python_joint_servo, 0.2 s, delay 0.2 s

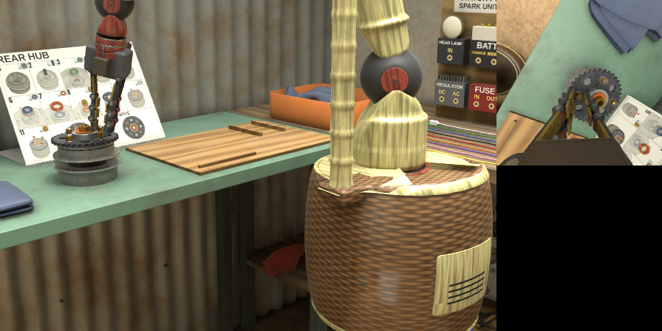R joints -50 12 26 88 -10 42 -76, 460 472 974, 22 8 -97, 70 68 22, 21. Torso joints 155. Base. Camera -975 1071 1306, 79 -55 -27, -57 -82 -1
arm.servo_j([-0.880, 0.210, 0.448, 1.539, -0.169, 0.740, -1.332])
arm.gripper.move(0.021)
torso.move(0.155)
base.move(0.000, 0.000, 0.000)

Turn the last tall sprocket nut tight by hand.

arm.servo_j([-0.878, 0.224, 0.431, 1.558, -0.166, 0.722, -2.283])
